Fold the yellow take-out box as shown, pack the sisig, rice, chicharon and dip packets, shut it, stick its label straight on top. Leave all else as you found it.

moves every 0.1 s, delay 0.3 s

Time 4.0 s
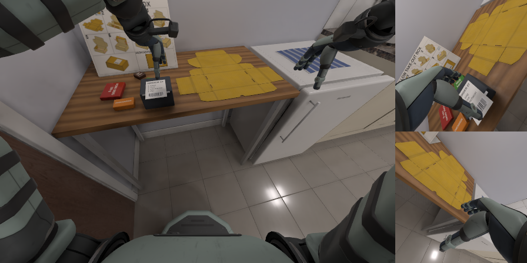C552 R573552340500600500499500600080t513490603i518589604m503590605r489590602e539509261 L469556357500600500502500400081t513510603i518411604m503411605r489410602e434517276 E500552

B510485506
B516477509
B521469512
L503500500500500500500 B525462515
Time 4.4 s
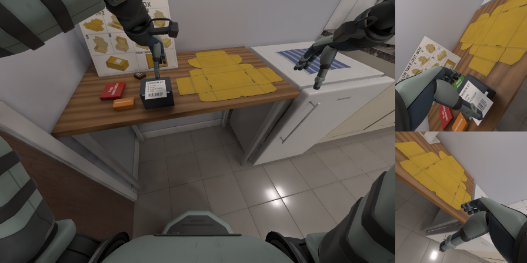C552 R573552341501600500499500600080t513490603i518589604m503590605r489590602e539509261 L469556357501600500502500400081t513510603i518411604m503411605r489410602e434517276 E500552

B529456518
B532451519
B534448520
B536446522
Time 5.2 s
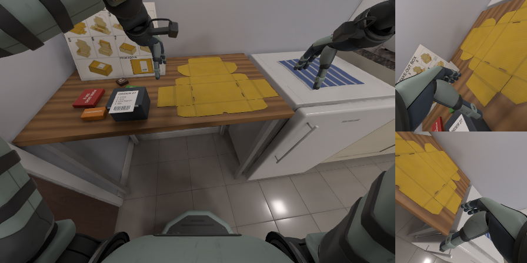C552 R573552341500600500499500600080t513490603i518589604m503590605r489590602e536509259 L469556357501600500502500400081t513510603i518411604m503411605r489410602e431517275 E500552

B532452519
B528457517
L498499498 B524463515
B520469512
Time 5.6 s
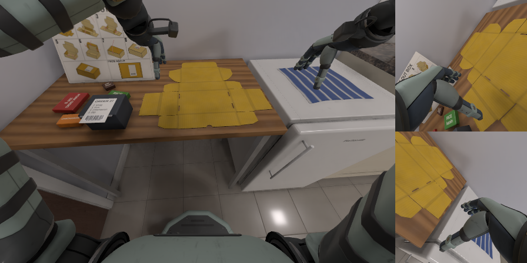C552 R573552340500600500499500600080t513490603i518589604m503590605r489590602e536509258 L469556357501600500502500400081t513510603i518411604m503411605r489410602e431516274 E500552

B515477509
B510485506
B504493503
hold
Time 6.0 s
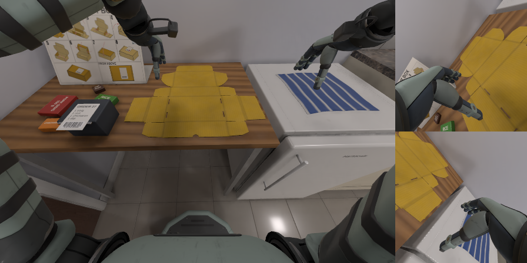C552 R572552340500600500499500600080t513490603i518589604m503590605r489590602e537509260 L468556357501600500502500400081t513510603i518411604m503411605r489410602e432516275 E500552

hold
hold
hold
L501500500
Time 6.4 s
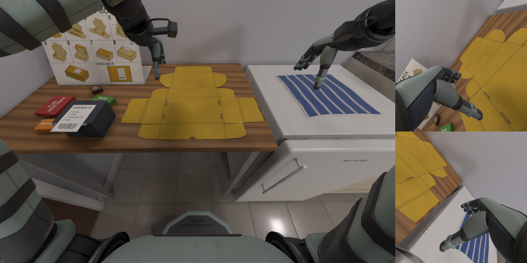C552 R572552340501600500499500600080t513490603i518589604m503590605r489590602e538509261 L469555357501600500502500400081t513510603i518411604m503411605r489410602e433516276 E500552

Rm500497500
Ri498500500m500480498r500487501
Ri496500500m501457483r500463494
Ri496500500m502453463r502448471
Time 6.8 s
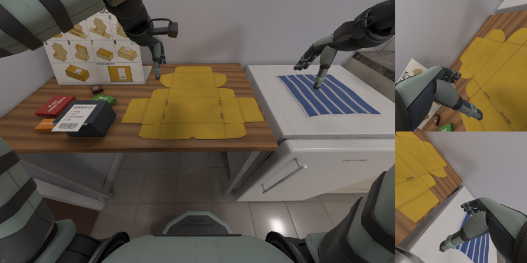C552 R573552340500600500499500600080t513490603i518589604m503589605r489590602e538509261 L469556357501600500502500400081t513510603i518411604m503411605r489410602e433517276 E500552

Ri497500500m501471463r502459456
Rm501489477r502483463
Rr501496483
Rm500499495r500499494
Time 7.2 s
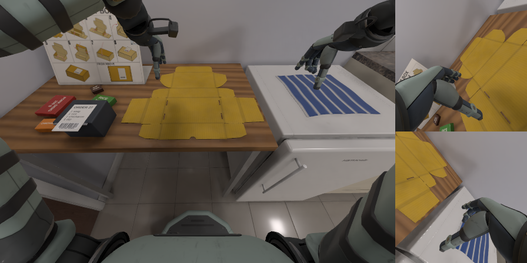C552 R573552340500600500499500600063t513490603i514589604m504541580r490542586e538509261 L469556357501600500502500400081t513510603i518411604m503411605r489410602e433517276 E500552

Rr500500496
L500500499
Re498496503 Le497496503
Re495491504 Le494492504
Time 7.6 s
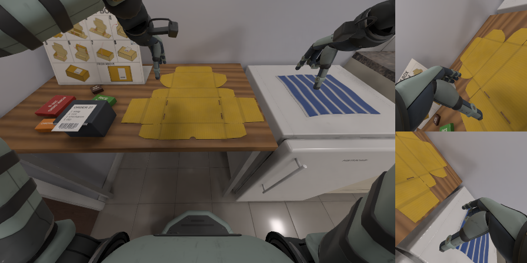C552 R573552340500600500499500600061t513489603i513589604m505537563r492533557e538509261 L469556357501600500502500400081t513510603i518411604m503411605r489410602e433517276 E500552

Re494488505 Le492489504
R499501499e494487506 L499501499e492489505
Re494486506 Le492488505
R500500499e494486506 Le493488505
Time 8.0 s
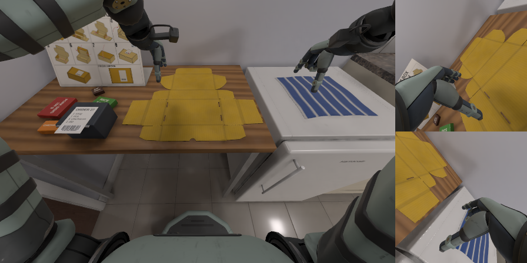C552 R573555340500600500499500600061t513489603i513589604m505537562r491534555e537511261 L469559357501600500502500400081t513510603i518411604m503411605r489410602e432518276 E500552

Re495487506 L501499498e494488505
R500499498e496489506 Le495490504
Re498492504 Le497493504
R500499499
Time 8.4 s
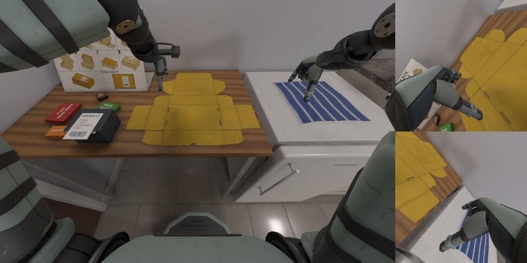C552 R573564340500600500499500600061t513489603i513589604m505537562r491534555e534511264 L469567357501600500502500400081t513510603i518411604m503411605r489410602e428520278 E500552

hold
hold
hold
hold
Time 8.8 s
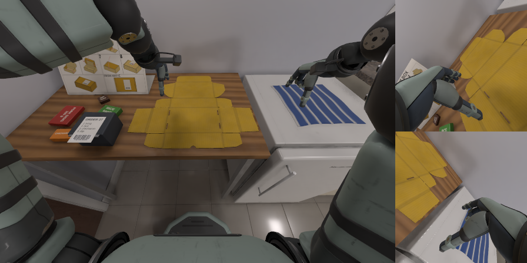C552 R573567340501600500499500600061t513489603i513589604m505537562r491534555e534512265 L469570357501600500502500400081t513510603i518411604m503411605r489410602e427520279 E500552

R500497499e500497502 L499497499e500497501
R500493499e500492502 L500492499e500492501
R500488499e500488502 L500487499e500488501
R500482498e500484501 L500483499e501484501
R500477498e501481501 L500478499e501481501
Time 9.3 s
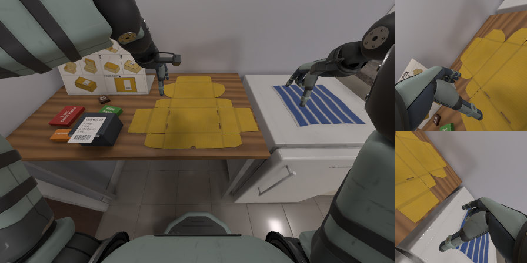C552 R573567340501600500499500600061t513489603i513589604m505537562r491534555e534512265 L469570357501600500502500400081t513510603i518411604m503411605r489410602e427521279 E500552

R500474499e502479500 L500473498e502479500
R500475499e502479500 L500475498e502479500
R500478499e501480501 L500478499e502480501
R500479499e501480501 L500480499e501481502
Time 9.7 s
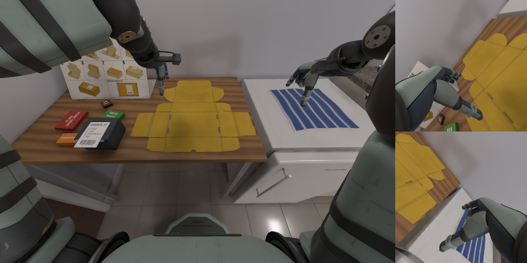C552 R573565340501600500499500600061t513489603i513589604m505537562r491534555e534512264 L469569357501600500502500400081t513510603i518411604m503411605r489410602e427520279 E500552

R500479499e501480501 L500479499e501480501
R499480499e500480502 L500480499e500480501
R499480499e500480502 L500480499e500480502
R500479499e501480502 L500479499e501480502
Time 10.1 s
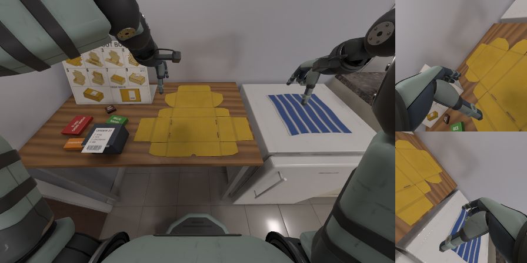C552 R573565340501600500499500600061t513489603i513589604m505537562r491534555e534513264 L469568357501600500502500400081t513510603i518411604m503411605r489410602e428521279 E500552

R500478499e501480501 L500478499e501480501
R500480499e501480502 L500480499e500480501
R500480498e500480502 L500480498e500480501
R500480498e500480502 L500479498e500480501
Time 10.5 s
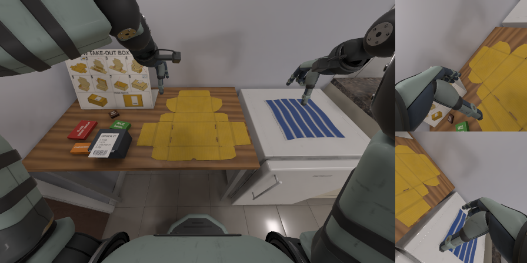C552 R573565340501600500499500600061t513489603i513589604m505537562r491534555e534512264 L469568357501600500502500400081t513510603i518411604m503411605r489410602e428520279 E500552

R500478499e501480501 L500478499e501480501
R500479499e501480502 L500479499e501481502
R500479499e501480501 L500479499e501480501
R500479499e501480501 L500479499e501480501
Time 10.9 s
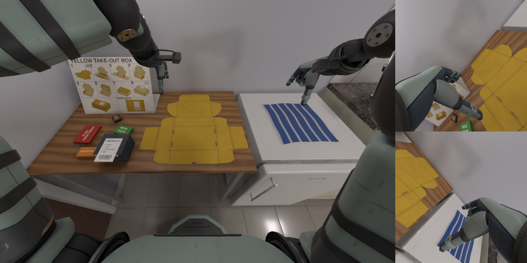C552 R573565340501600500499500600061t513489603i513589604m505537562r491534555e534513264 L469569357501600500502500400081t513510603i518411604m503411605r489410602e427521279 E500552

R500479499e501480502 L500480498e500481502
R500482498e500481503 L500482498e499481502
R500486498e499481504 L499485499e499482503
R500490499e499488503 L499490499e499488503
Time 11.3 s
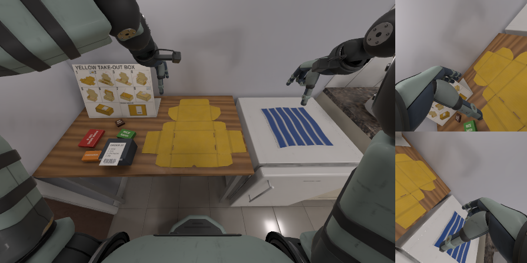C552 R573565340501600500499500600061t513489603i513589604m505537562r491534555e534513264 L469569357501600500502500400081t513510603i518411604m503411605r489410602e428521278 E500552

L500496499
hold
hold
hold
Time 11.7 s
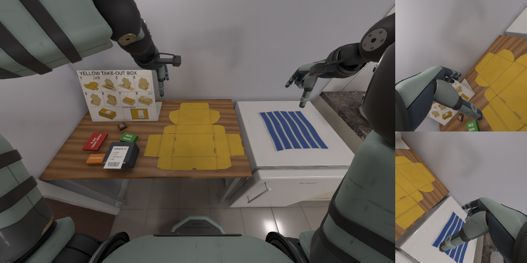C552 R573567340501600500499500600061t513489603i513589604m505537562r491534555e533512265 L469571357501600500502500400081t513510603i518411604m503411605r489410602e427521279 E500552

hold
R487517499501497500500t500502500i500499500e497499497 L504521499500511500500
R475536501503495501500t500505501i500496501e496499494 L507543500500522499500
R469542503503494501500t500507501i500493501e497499495 L507552501499526499500
R469542502503493500500t500509497i500490496e500500500 L507551501500526499500
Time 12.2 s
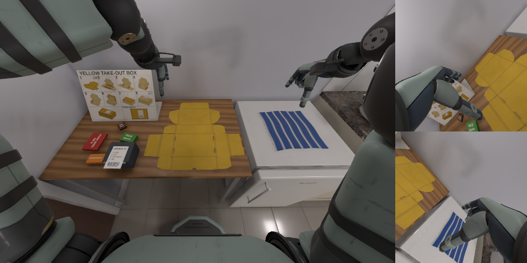C552 R572568340501600500498500600060t513489603i513589604m505537562r491534555e533512264 L469571357500600500499500400081t513510603i518411604m503410605r489410602e424522280 E500552

R471542501503493501500t500511492i500489492e501501505 L508551500500526499500
R472542500503494501500t500511488i500490488e506501508 L509550499500526499500
R472542500503494501500t500509494i500497498e511501511 L510550500500526499500
R472542500503494501500t500511499i501490498m500500498r500500498e513504516 L509550500500525500500
